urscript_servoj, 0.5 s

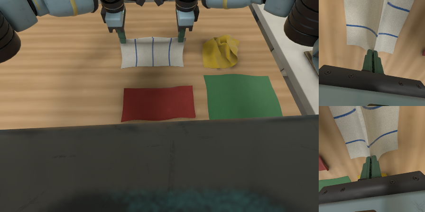R joints 119 11 -108 54 -78 78 -47, 639 -110 894, 1 -1 -100, 100 -2 1, 2. L joints 115 11 -101 52 97 -81 -51, 644 115 894, 0 0 -100, -100 3 0, 2. Torso joints 419. Base. Head -3 66. Camera 167 -3 1303, 41 -2 -91, -5 -100 0
servoj([2.0684, 0.1879, -1.8890, 0.9462, -1.3550, 1.3583, -0.8210]) # right
rq_move(250) # right
servoj([2.0139, 0.1972, -1.7701, 0.9108, 1.6906, -1.4163, -0.8938]) # left
rq_move(250) # left
set_torso([0.419])
set_base([0.000, 0.000, 0.0000])
set_head([-0.0500, 1.1492])

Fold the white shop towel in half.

servoj([2.1392, 0.1618, -1.8539, 0.8761, -1.3218, 1.4555, -0.8819]) # right
rq_move(253) # right
servoj([2.0990, 0.1765, -1.7610, 0.8571, 1.7500, -1.5002, -0.9114]) # left
rq_move(253) # left
